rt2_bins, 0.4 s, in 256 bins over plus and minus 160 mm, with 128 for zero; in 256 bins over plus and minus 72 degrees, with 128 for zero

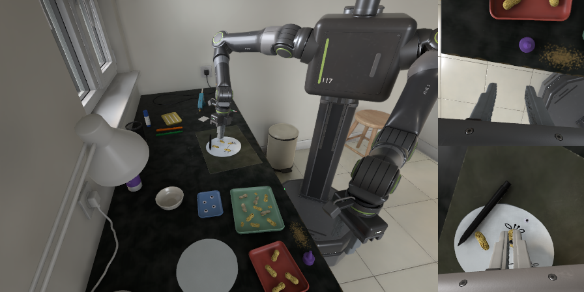R 211 -490 33, 12 -8 -99, -94 30 -14, 5. L 639 54 103, 6 -3 -100, -76 -65 -2, 39. Camera 1056 -58 632, -73 -38 -57, -43 90 -5

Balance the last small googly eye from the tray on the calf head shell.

0 128 132 123 124 122 126 247 128 128 128 128 128 128 165
